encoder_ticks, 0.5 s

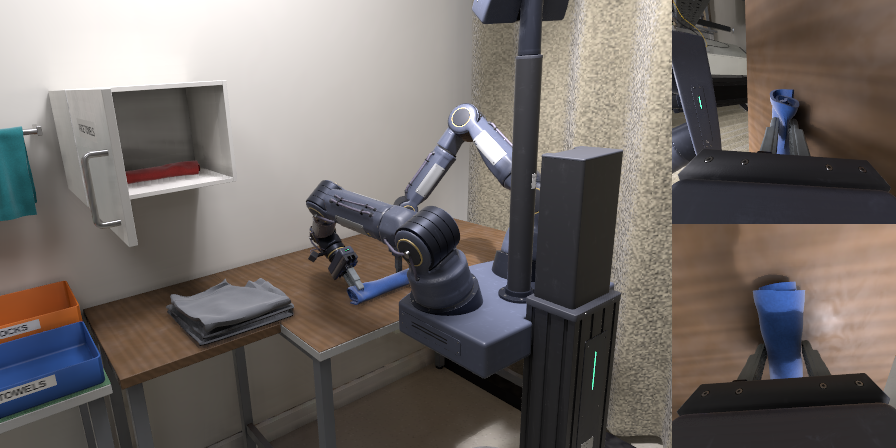R joints -9 56 9 103 -51 36 -32, 448 -66 27, 3 0 -100, -100 -3 -3, 50. L joints 5 83 19 49 -24 103 -64, 462 111 31, -77 -4 -64, 64 3 -77, 14. Torso joints 537. Base. Camera -726 942 665, 81 -52 -28, -55 -83 -6
1942,2687,2147,3218,1468,2459,1686,50,2101,2991,2265,2605,1771,3223,1316,14,537,0,0,2048

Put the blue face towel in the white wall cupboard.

1944,2687,2148,3216,1471,2462,1682,44,2101,2990,2265,2606,1770,3222,1316,11,537,0,0,2048
